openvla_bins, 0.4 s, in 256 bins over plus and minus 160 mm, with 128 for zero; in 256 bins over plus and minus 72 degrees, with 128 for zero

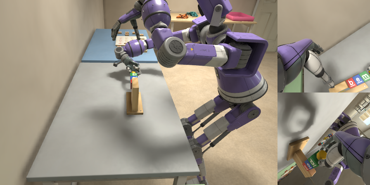R -34 -120 1203, 6 54 -84, 89 35 29, 25, tips 14 26 124, 24 67 126, 6 66 125, -10 41 63. L -59 -268 931, -4 84 53, 100 0 8, 96, tips 15 12 123, 21 -106 124, 4 -106 125, -13 -107 122. Base. Camera 655, 4 -84 -53

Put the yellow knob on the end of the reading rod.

127 129 129 128 128 127 59 126 123 129 129 130 129 128 130 129 128 128 128 128 128 128 128 128 128 255 128 128 128 128 128 128 128 128 128 128 128 128 128 128 128
